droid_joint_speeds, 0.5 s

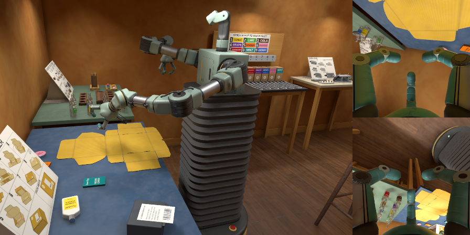R joints 103 22 80 116 42 109 -83, 175 -586 291, 0 0 -100, 0 100 0, 44, tips 0 -30 132, 26 15 132, -26 15 132. L joints 73 27 -81 76 91 -43 -26, 693 28 181, 48 -60 -64, 6 75 -66, 44, tips 0 30 133, 26 -15 133, -26 -15 132. Torso joints 423. Base. Camera 692 1283 660, -29 -89 -35, -95 30 5

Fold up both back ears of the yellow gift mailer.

[0.00, 0.00, 0.00, 0.00, 0.00, 0.00, 0.00, 0.68, 0.000, 0.000, 0.000, 0.000, 0.000, 0.000, 0.000, 0.000, 0.000, 0.00, -0.02, 0.06, -0.19, 0.35, -0.77, -0.02, 0.68, 0.000, 0.000, 0.000, 0.000, 0.000, 0.000, 0.000, 0.000, 0.000, 0.000, 0.000, 0.000, 0.000]
